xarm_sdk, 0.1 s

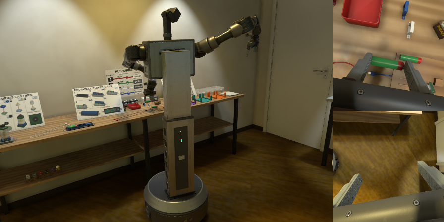R 103 -778 511, 41 -14 -90, 36 -88 30, 110. L 503 74 106, 48 10 -87, 19 -98 -1, 64. Base. Camera -1634 553 623, 92 -28 -28, -31 -95 -4
right.set_servo_cartesian([103.4, -778.4, 510.9, 161.4, -18.2, 28.5])
right.set_gripper_position(850)
left.set_servo_cartesian([502.8, 73.7, 105.9, -179.4, -29.6, 10.7])
left.set_gripper_position(493)
base.move(0.0, 0.0, 0.0)

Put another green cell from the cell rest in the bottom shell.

right.set_servo_cartesian([103.5, -778.0, 511.0, 161.3, -18.1, 28.5])
left.set_servo_cartesian([499.5, 129.9, 112.9, -179.0, -29.2, 11.0])
left.set_gripper_position(418)
